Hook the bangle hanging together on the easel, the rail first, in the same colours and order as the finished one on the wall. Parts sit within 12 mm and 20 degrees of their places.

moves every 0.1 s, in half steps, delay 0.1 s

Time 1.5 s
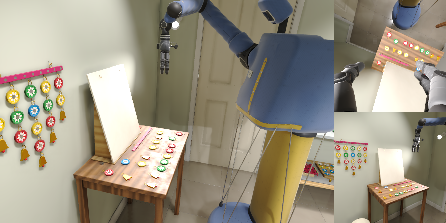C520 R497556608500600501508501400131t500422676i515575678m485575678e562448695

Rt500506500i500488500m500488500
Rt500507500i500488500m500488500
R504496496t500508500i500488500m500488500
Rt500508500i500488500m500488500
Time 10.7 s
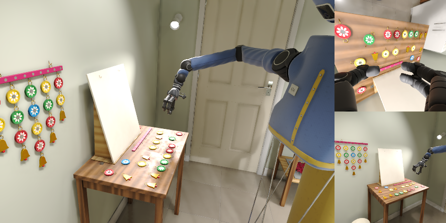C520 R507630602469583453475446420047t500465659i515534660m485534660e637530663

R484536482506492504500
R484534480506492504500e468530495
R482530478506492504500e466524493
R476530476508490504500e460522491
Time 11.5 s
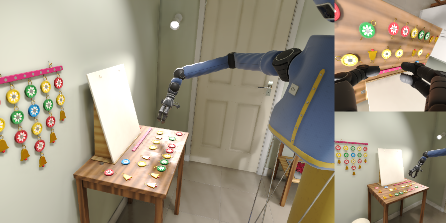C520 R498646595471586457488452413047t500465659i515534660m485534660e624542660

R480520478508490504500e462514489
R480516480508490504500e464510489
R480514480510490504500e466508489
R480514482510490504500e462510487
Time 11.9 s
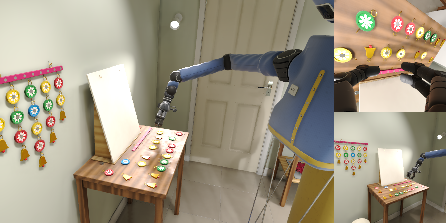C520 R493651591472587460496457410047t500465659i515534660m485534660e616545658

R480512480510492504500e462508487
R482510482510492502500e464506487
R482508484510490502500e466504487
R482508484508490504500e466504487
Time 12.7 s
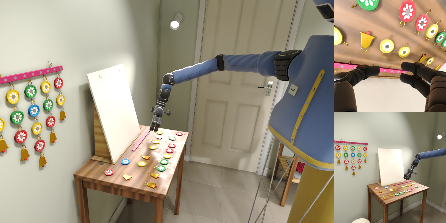C520 R484657585474591468511470405047t500465659i515534660m485534660e602545652

R484498490508492502500e470498487
R484500492508492502500e470496487
R484498494508494502500e476496488
R486498494510494504500e476498488
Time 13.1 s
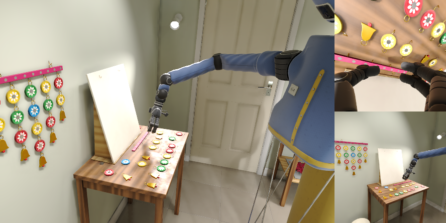C520 R480658584474592472518476405047t500465659i515534660m485534660e596544650

R486496494510494504500e476494488
R488496496508494502500e476494488
R488494498506494502500e480494490
R488494496506494502500e480494490
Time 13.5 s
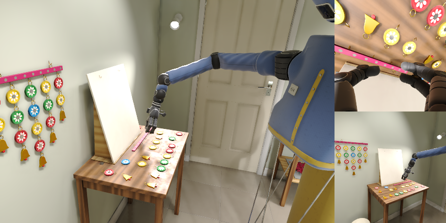C520 R476658583474594477522482404047t500465659i515534660m485534660e591542648

R490496498506494502500e480492490
R490494498506496502500
R492494498506496502500
R494494498506496502500
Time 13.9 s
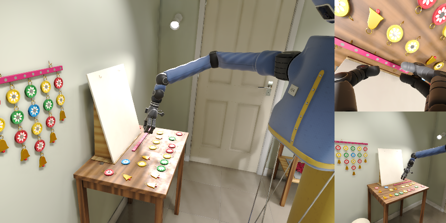C520 R473657583473594479527486405047t500465659i515534660m485534660e588540646

R496496498
R496494498504498500500e486494492
R496494498504498500500e486492492
R496494498504498502500
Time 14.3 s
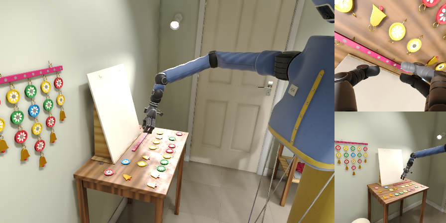C520 R472657584473595482529490405047t500465659i515534660m485534660e586539645

hold
R500496498
hold
hold
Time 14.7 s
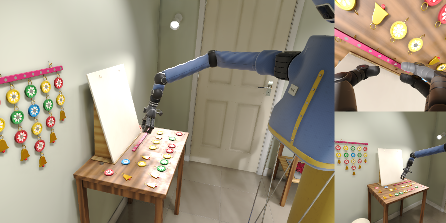C520 R471657584473595483530491405047t500465659i515534660m485534660e585539645

hold
R496500504
R488508510
R480522514
R476534516
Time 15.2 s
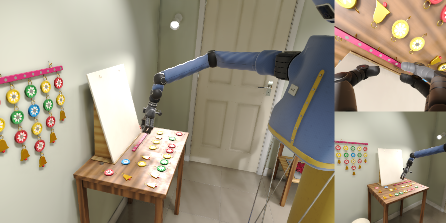C520 R469658585473595483530491405047t500465659i515534660m485534660e584539644

R480542512
R486544508
R494540504
R498534502500502502500e488516490
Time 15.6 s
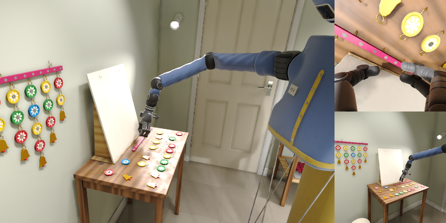C520 R465667588474595483530491405047t500465659i515534660m485534660e580543641

R502528500e486512490
R502522500
R502512498
R502506500502498500500t500498501
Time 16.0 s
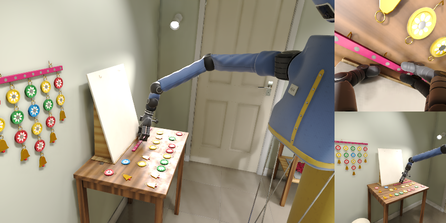C520 R464674588473595483529491405046t500465658i515534660m485534660e579545640

R506502502502484498500t500500501i500499500m500499500
R514500504502468496500t500501501i500498500m500498500
R516498506502462494500t500501500
R514498504504460492500t500502500i500497500m500497500
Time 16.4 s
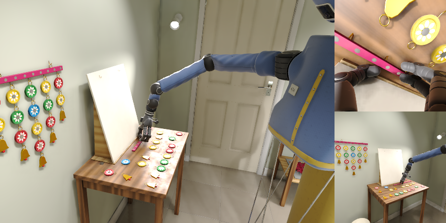C520 R466675589476595482539493408045t500466659i515533660m485533660e578545640

R514498506508460492500t500503499i500497500m500497500
R514498504508460494500i500497500m500497500
R518498502508462494500t500502500i500497500m500497500
R520498504510462494500e472486481
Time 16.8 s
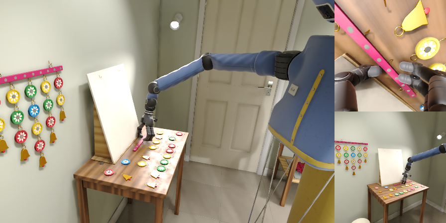C520 R470676590485597481562494422038t500469658i515530660m485530660e575543638

R518498504512460492500t500502500i500498500m500498500
R516496502512460494500m500498500
R514496502512462496500i500498500
R514496506512462498500t500501500
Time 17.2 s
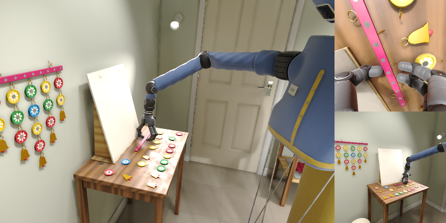C520 R473676591494599486581497442034t500471658i515527660m485527660e570540635

R508496506512464500500t500502500i500498500m500498500
R504496506512466500500t500502501i500498501m500497501
R500496504516472502500t500504501i500496501m500496501
R500498504518480502500t500501500i500500501m500500501
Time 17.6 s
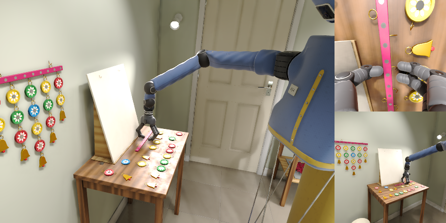C520 R475676593498600494595500468030t500473658i515525660m485525660e566537631

R500498500512490502500t500501499i500498499m500499499
Rt500502499i500498499m500498499
hold
R502496500500500500500
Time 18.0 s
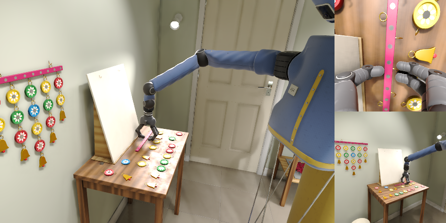C520 R475677594497600501597503474026t500475658i515523660m485523660e564537630

Rt500502501i500497501m500497501
Rt500504501i500496501m500496501
Ri500495500m500495500
R502496498t500504500i500495500m500495500
